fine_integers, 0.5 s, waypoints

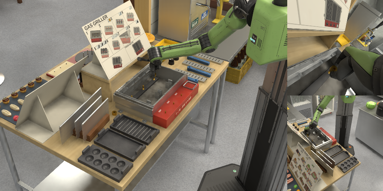R 361 -522 897, -2 -3 -100, -49 -87 4, 10, tips 16 29 124, 15 63 125, 7 45 63, -10 43 56. Base. Camera 1017 1040 2008, -28 -75 -60, -94 35 0
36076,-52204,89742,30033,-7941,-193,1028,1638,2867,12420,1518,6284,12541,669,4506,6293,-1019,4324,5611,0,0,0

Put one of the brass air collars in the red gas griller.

36135,-52150,89108,30014,-7936,-206,0,1830,4945,11778,1856,4246,11813,666,4511,6289,-1018,4332,5613,0,0,5
